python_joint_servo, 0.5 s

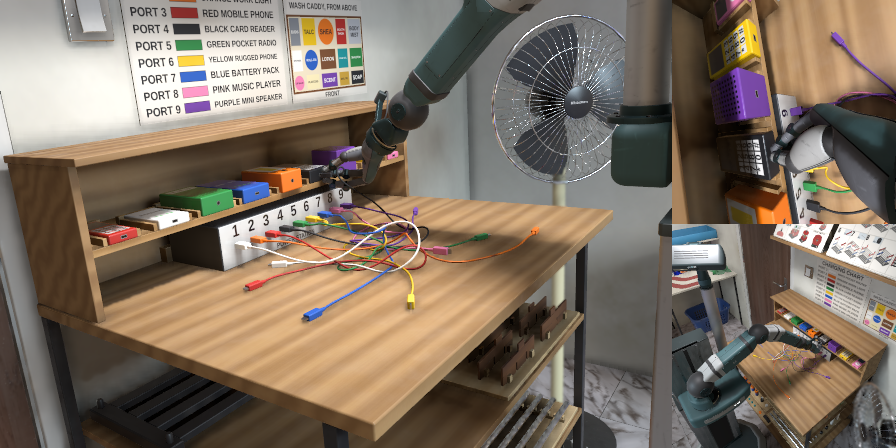R joints -90 62 72 -3 141, 57 799 907, -37 91 -17, 50 4 -86, 0, tips 18 41 124, 23 50 125, 6 56 126. Torso joints 645. Base. Camera -909 7 1117, 75 61 -25, 61 -79 -8
arm.servo_j([-1.562, 1.088, 1.249, -0.051, 2.459])
arm.gripper.move(0.000)
arm.move_thumb(0.018, 0.041, 0.124)
arm.move_index(0.023, 0.050, 0.125)
arm.move_middle(0.006, 0.056, 0.126)
torso.move(0.645)
base.move(0.000, 0.000, 0.000)

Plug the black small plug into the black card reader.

arm.servo_j([-1.563, 1.075, 1.278, -0.067, 2.459])
arm.move_thumb(0.017, 0.055, 0.119)
arm.move_index(0.021, 0.044, 0.123)
arm.move_middle(0.005, 0.046, 0.121)
